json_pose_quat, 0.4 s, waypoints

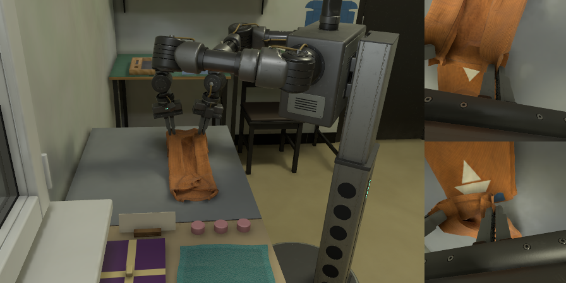R 462 101 121, 19 13 -97, -79 -57 -23, 4. L 560 166 120, -13 -9 -99, 80 58 -16, 5. Base. Camera -252 1362 770, 42 -80 -43, -88 -48 3
{"right": {"position": [0.462, 0.101, 0.121], "rotation": [0.102, -0.885, 0.451, -0.055], "gripper": 0.004}, "left": {"position": [0.560, 0.166, 0.120], "rotation": [0.038, -0.455, -0.887, 0.068], "gripper": 0.005}, "base": [0.000, 0.000, 0.000]}

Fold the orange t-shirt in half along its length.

{"right": {"position": [0.479, 0.073, 0.119], "rotation": [0.108, -0.881, 0.456, -0.058], "gripper": 0.006}, "left": {"position": [0.578, 0.138, 0.119], "rotation": [0.036, -0.457, -0.886, 0.068], "gripper": 0.000}}
